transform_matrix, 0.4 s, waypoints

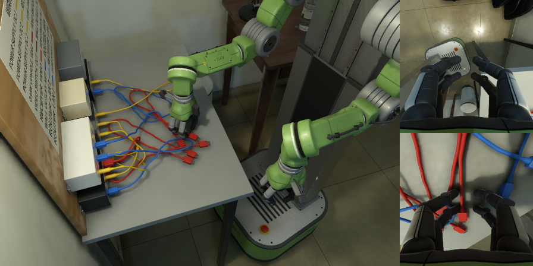R 359 -170 14, 1 0 -100, -89 -46 -1, 27, tips 18 -22 146, 18 21 146, -18 21 146, -18 -21 146. L 277 198 51, 0 0 -100, 94 -35 1, 20, tips 18 18 147, 18 -18 147, -18 -18 147, -18 18 147. Base. Camera 686 432 841, -34 -53 -78, -84 54 0
right matrix: 0.459 -0.889 0.007 0.359 -0.889 -0.459 -0.002 -0.170 0.005 -0.005 -1.000 0.014; gripper: 0.027; thumb: 0.018 -0.022 0.146; index: 0.018 0.021 0.146; middle: -0.018 0.021 0.146; ring: -0.018 -0.021 0.146
left matrix: 0.354 0.935 0.004 0.277 0.935 -0.354 -0.005 0.198 -0.003 0.005 -1.000 0.051; gripper: 0.020; thumb: 0.018 0.018 0.147; index: 0.018 -0.018 0.147; middle: -0.018 -0.018 0.147; ring: -0.018 0.018 0.147
base: 0.000 0.000 0.000

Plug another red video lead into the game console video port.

right matrix: 0.458 -0.889 0.004 0.358 -0.889 -0.458 -0.001 -0.169 0.002 -0.003 -1.000 0.017; gripper: 0.029; thumb: 0.018 -0.021 0.146; index: 0.018 0.023 0.147; middle: -0.018 0.022 0.147; ring: -0.018 -0.023 0.147
left matrix: 0.354 0.935 0.002 0.278 0.935 -0.354 -0.005 0.198 -0.004 0.004 -1.000 0.051; thumb: 0.018 0.017 0.147; middle: -0.018 -0.017 0.147
